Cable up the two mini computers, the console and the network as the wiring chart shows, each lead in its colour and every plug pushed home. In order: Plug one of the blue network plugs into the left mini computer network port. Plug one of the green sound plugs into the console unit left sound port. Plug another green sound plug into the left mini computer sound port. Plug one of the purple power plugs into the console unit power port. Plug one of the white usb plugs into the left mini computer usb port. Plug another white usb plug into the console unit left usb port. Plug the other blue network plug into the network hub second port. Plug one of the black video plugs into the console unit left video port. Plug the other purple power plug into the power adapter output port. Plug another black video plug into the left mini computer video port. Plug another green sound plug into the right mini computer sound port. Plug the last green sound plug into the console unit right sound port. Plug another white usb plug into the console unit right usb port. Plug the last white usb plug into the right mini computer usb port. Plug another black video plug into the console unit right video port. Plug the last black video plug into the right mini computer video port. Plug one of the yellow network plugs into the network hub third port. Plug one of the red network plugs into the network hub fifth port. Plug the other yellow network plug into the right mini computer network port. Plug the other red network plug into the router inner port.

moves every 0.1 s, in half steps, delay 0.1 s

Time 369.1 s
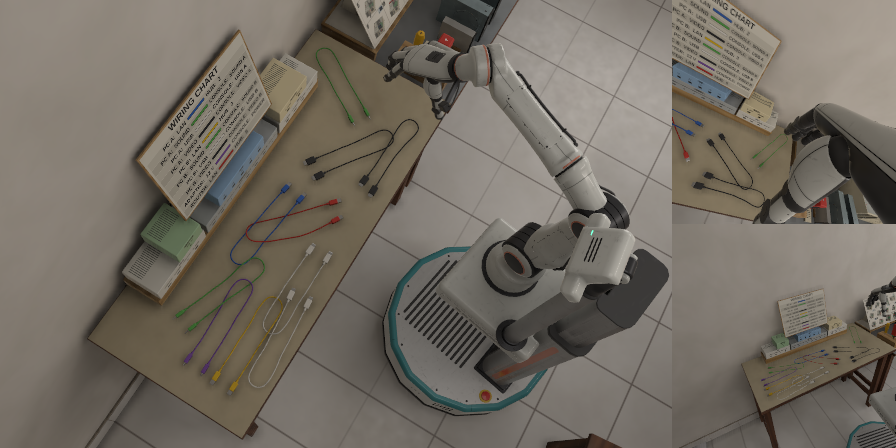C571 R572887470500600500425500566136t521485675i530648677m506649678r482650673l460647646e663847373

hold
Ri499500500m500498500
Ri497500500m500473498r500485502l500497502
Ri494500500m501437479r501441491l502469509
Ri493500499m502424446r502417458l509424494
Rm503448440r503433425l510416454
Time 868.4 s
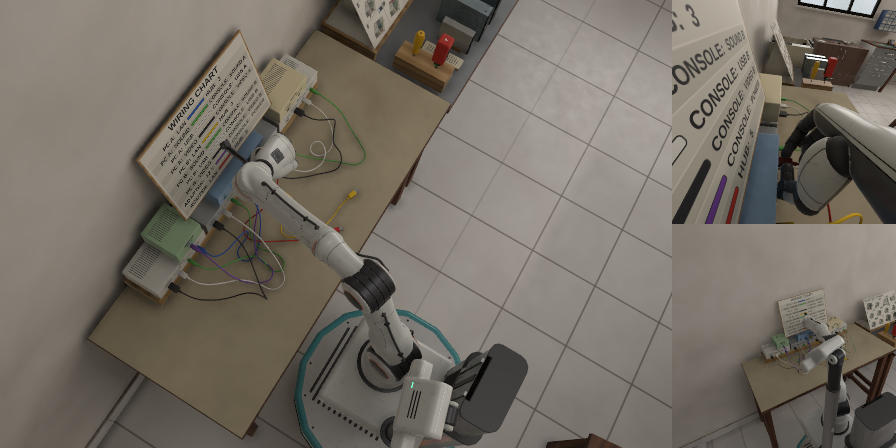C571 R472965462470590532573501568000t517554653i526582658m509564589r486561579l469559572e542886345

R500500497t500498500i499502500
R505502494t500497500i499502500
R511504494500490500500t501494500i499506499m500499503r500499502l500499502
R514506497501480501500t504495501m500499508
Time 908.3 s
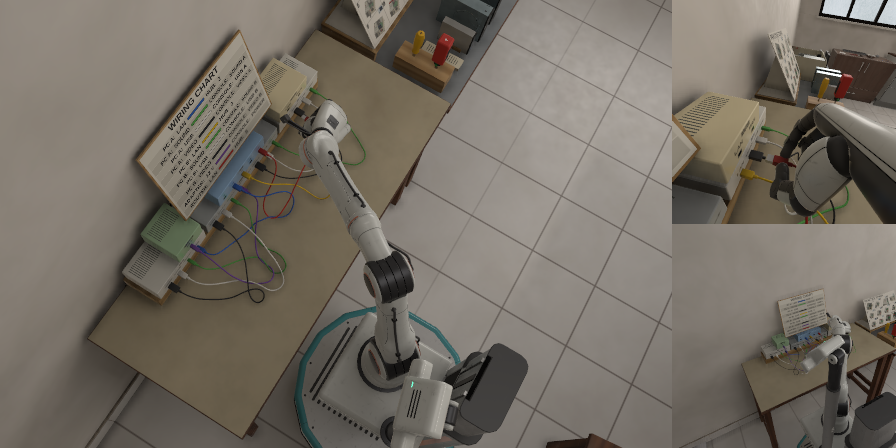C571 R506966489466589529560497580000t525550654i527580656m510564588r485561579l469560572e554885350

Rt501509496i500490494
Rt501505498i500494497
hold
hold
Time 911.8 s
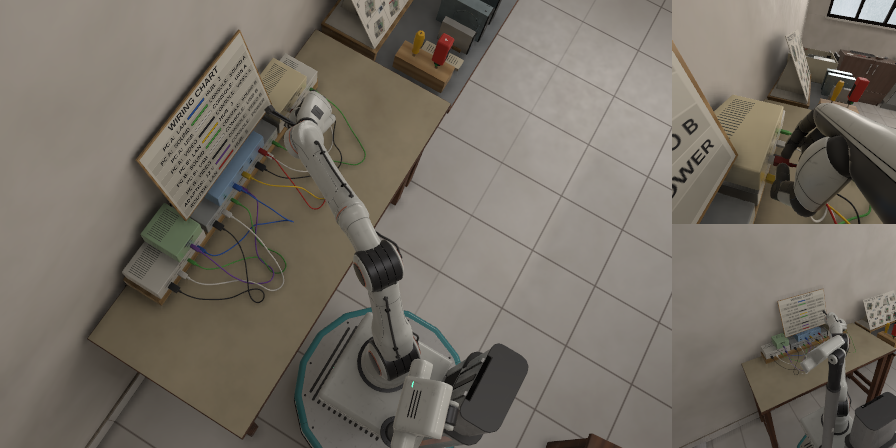C571 R496966495466590528558497581001t524550654i526580656m510564588r485561579l469560572e548890357

Rt502512495i502488494
Rt503514494i503487493
R497500500t503517492i503484490m500500501r500500501l501500501
R490500505500498500500t504526486i505476484l501499501
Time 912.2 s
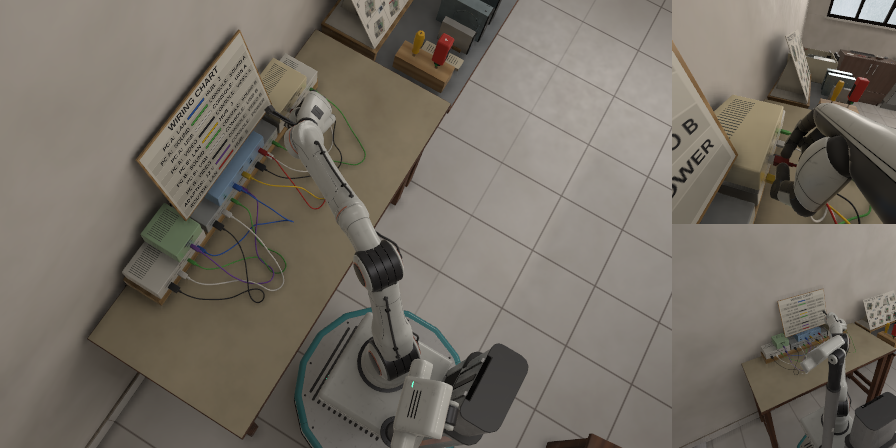C571 R496966495466590528558497581000t525550654i527580656m510564588r485561579l469560572e548890357

R488500507500496500500t505528484i506474482
R488500507501500501500t505529484i506472481
R486498506501502501500t506529484r500501499
R486498506500506500500l500501500
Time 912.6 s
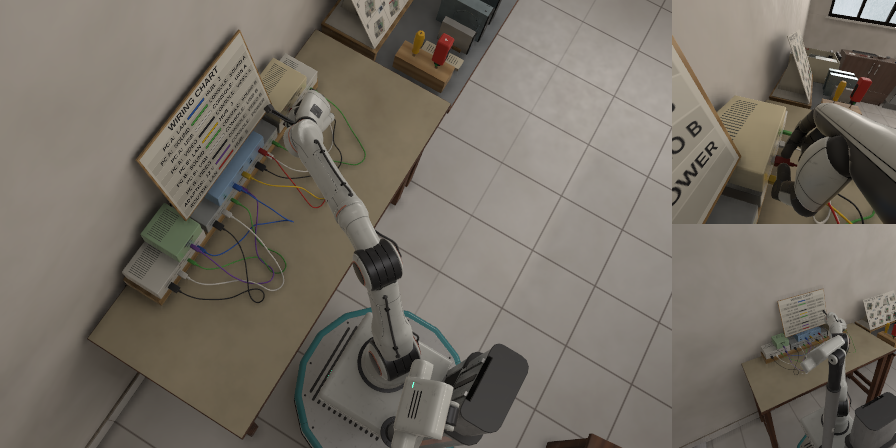C571 R494966496465589528558498581000t523551654i526580657m510564589r485561580l469559573e548890358

R485500508500508500500
R485500508501508499500t507529484
R488502507501508499500
R488500507500508500500
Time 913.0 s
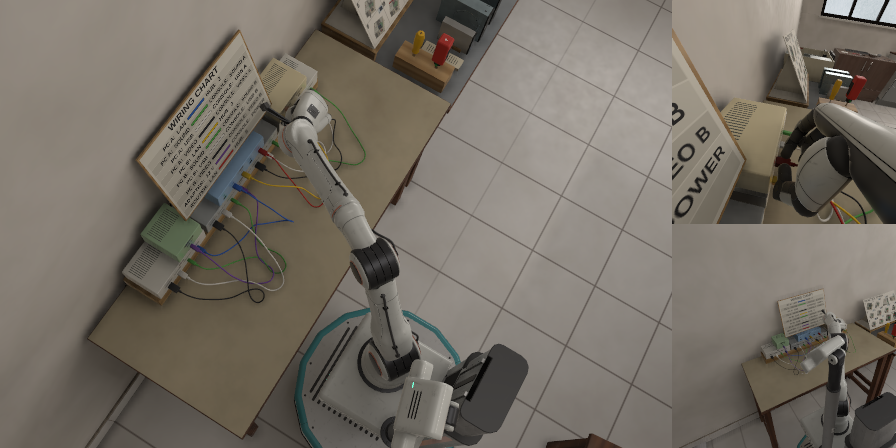C571 R493966497466589530562497578000t521551653i526580657m510564589r486561580l468560572e546891359

R488502507500506500500
R486502509500506500500
hold
R486502509499502499500
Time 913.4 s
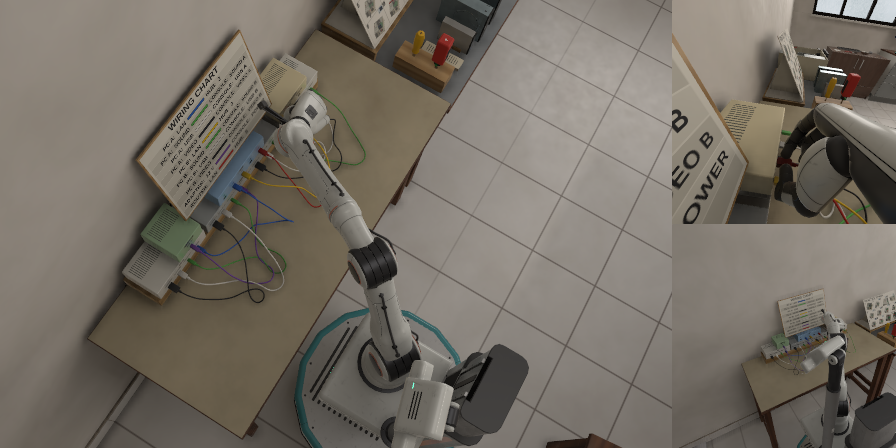C571 R492966497467589532566498575000t519551653i526580657m510564589r486561580l468560572e545892360

hold
hold
hold
R499502501t505515494i502485492
R496504502t501500500i500499500
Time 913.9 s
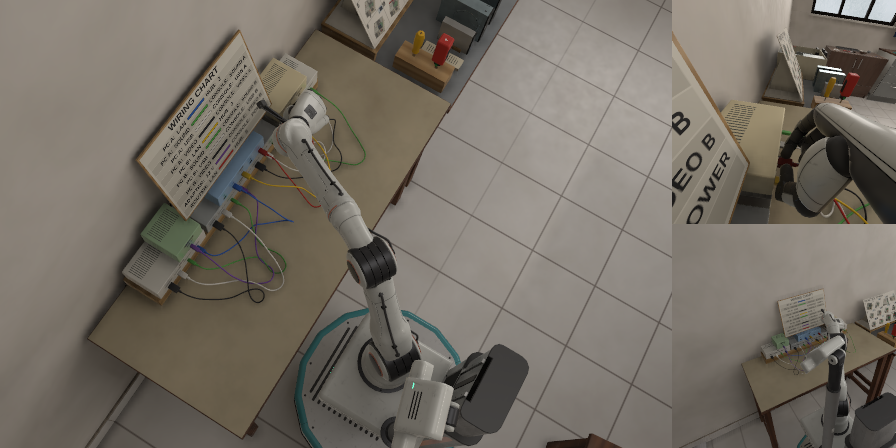C571 R492966497468589532567498575000t518551653i526580657m510564589r486561580l468560572e544892361

Rt500499500i501501500
R496504502t500498500i500502500
R503502497t500498500i500502500
R508496491t501497500i500503500
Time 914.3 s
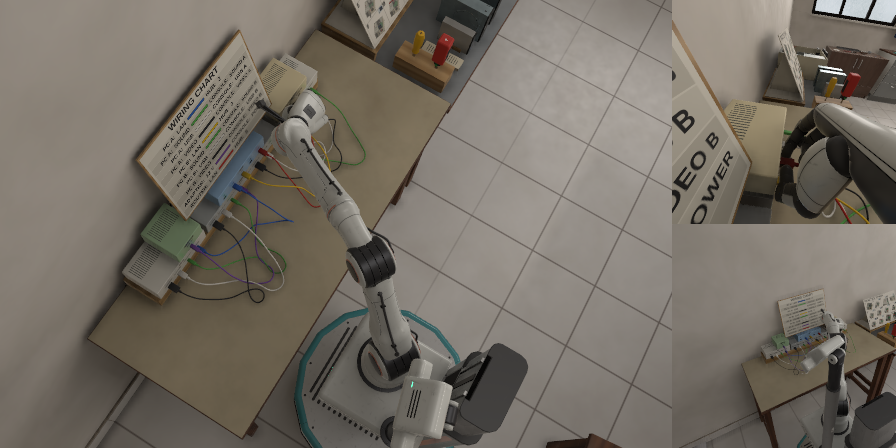C571 R492966497468589532566498575002t518550653i526581657m510564589r486561580l468560572e544892361

R518474481t503495500i499507499m500499506r500497504l501497503
R524448465t504497501i499505499m499499508r500498504l500498504
R525436438499496501500t504499501i499503500m499500508r500497509l501497508
R520442420499494501500t503499501i499502500m500500508l501499505
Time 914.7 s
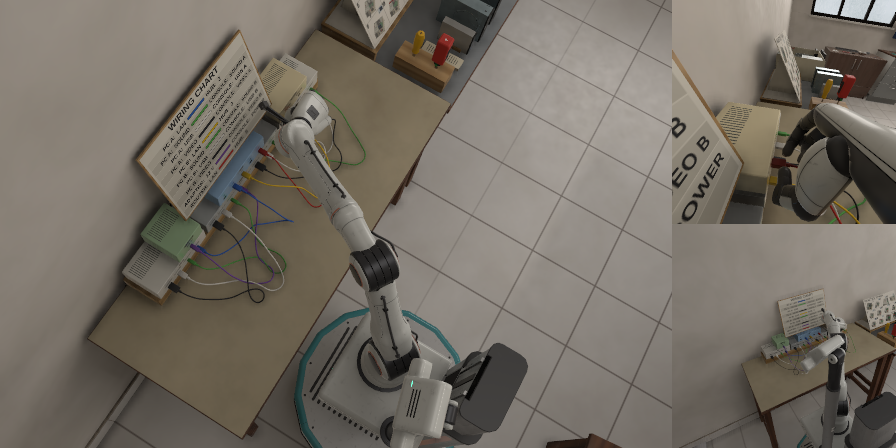C571 R495961494468589532567498575009t521545653i525588656m509563595r486559583l469557575e547889356

R514450415499494501500t502493501i499507500m500500503r500500505
R509462423497494500500t500487502i498512500m500500503r500500503l501500502
R506478456t496485508i497515508m500500503r500500503l501500502
Rt496489509i498511510m500499504r500500503l500500502
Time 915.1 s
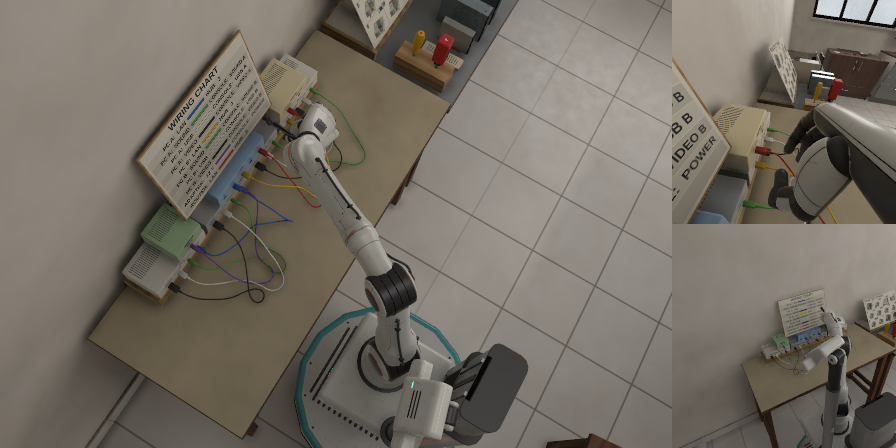C571 R498950477465589530563498577020t524538655i524596657m509563601r486558590l469556581e555882340

R500502497t497495507r500500502l500500502
Rt499498503i500501503r500499502
R501496493499500501500t499499502i499501502l501499502
R502490474t501496508i500506511
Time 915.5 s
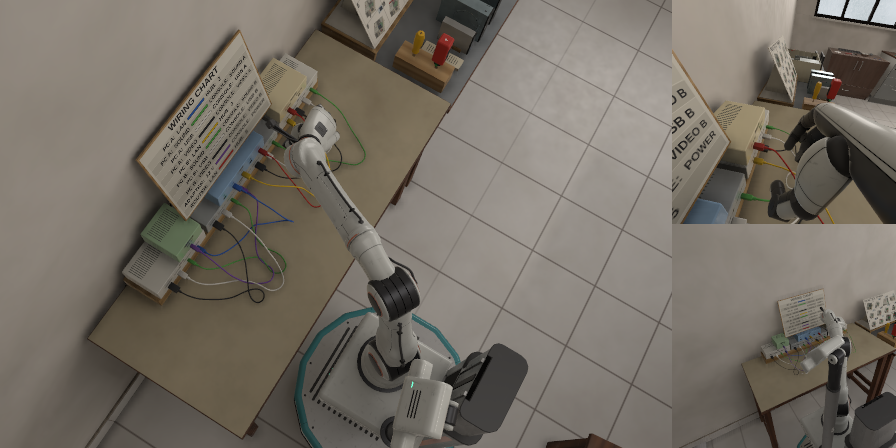C571 R498950475466589529563499578036t519527665i522607667m509562605r486557593l469556583e556882339

R503484448499502501500t498488511i500510510
R503478423499504501500t501486509i500512507
R504476408t499492503
R495478403499504499500t502496501i500504500
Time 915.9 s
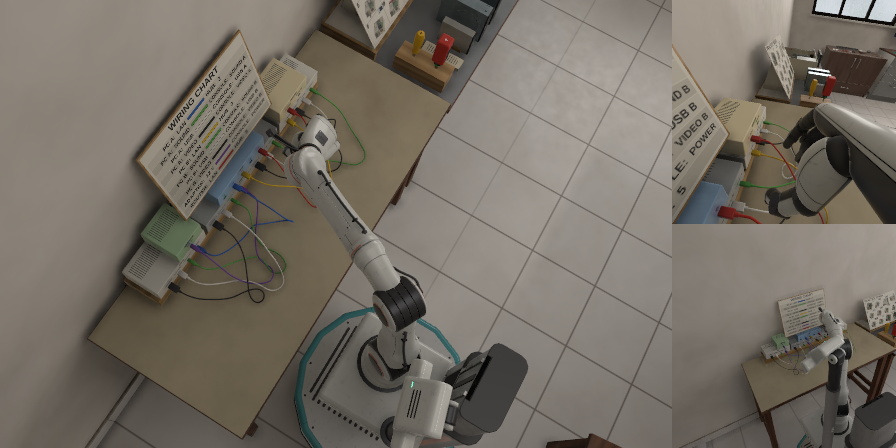C571 R499947465465589529564500577054t519515676i521618678m509562605r486557594l470555585e559880331

R487484403497506500500t503498500
R479490403t502498500
R473492403496504499500
R469494405496506499500
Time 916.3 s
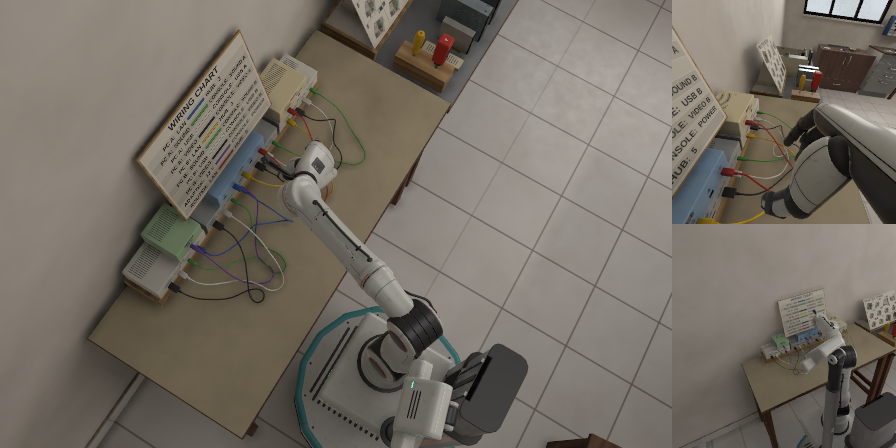C571 R496943444465589531567500574060t522511677i521622678m509562605r486557594l470555585e567878319

R467496406497506500500
R467496406497504500500
R469498410496504499500
R474498429
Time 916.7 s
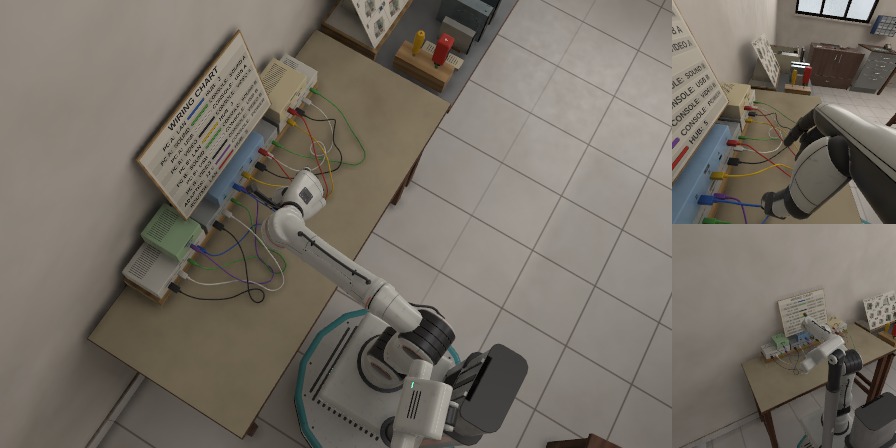C571 R490942423467589533570500571060t521511677i521622678m509562605r486557594l470555585e573879314

R480500448497502500500
R489500471
hold
hold
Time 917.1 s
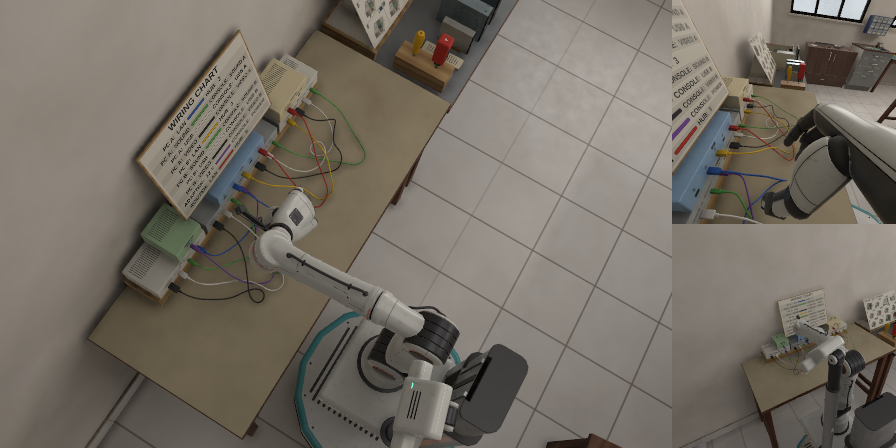C571 R485941411468589533572500569060t521511677i521622678m509562605r486557594l470555585e575879314

hold
hold
hold
hold
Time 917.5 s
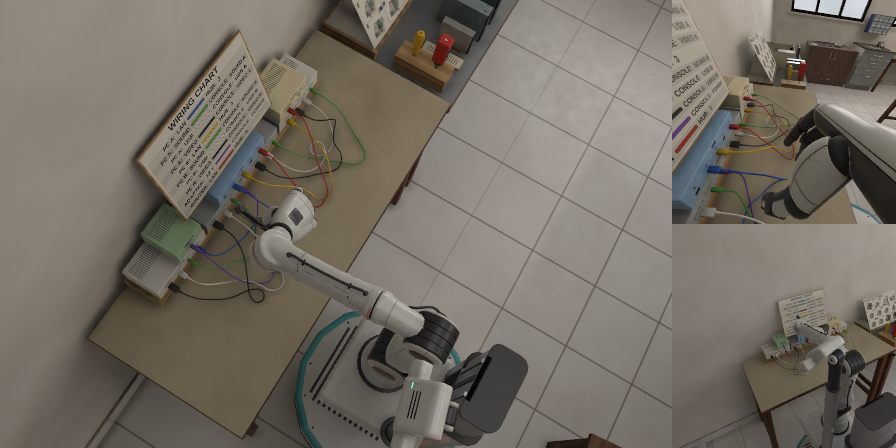C571 R485942411468589532572500569060t521511677i521622678m509562605r486557594l470555585e575879314

hold
hold
hold
hold
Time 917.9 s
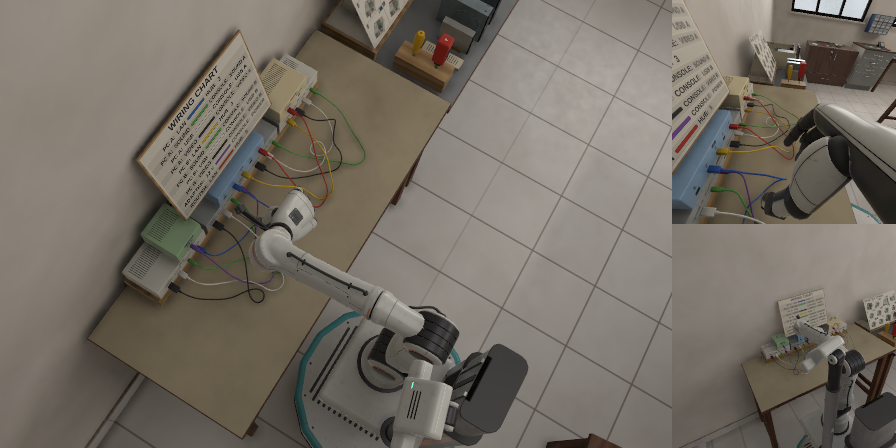C571 R485942411468589532572500570060t521511677i521622678m509562605r486557594l470555585e575879314

hold
hold
hold
hold
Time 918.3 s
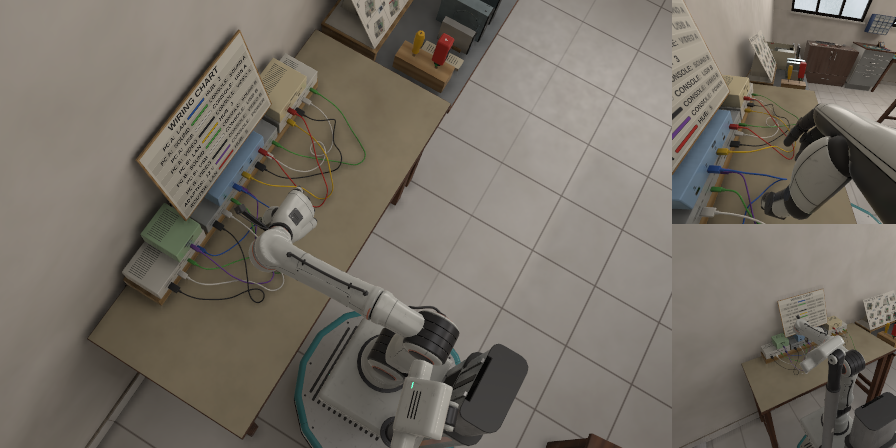C571 R485942411468589532572500570060t521511677i521622678m509562605r486557594l470555585e575879314

done
